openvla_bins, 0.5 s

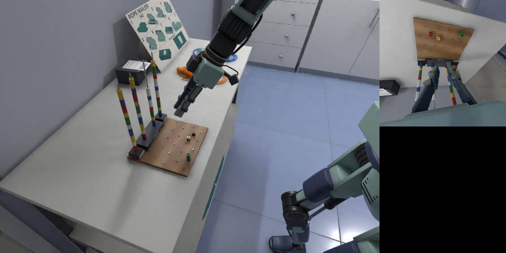R -29 -60 694, -50 65 57, 8 69 -72, 23. Camera 1379, -1 -72 -70

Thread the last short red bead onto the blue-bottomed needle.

167 156 179 127 95 96 43
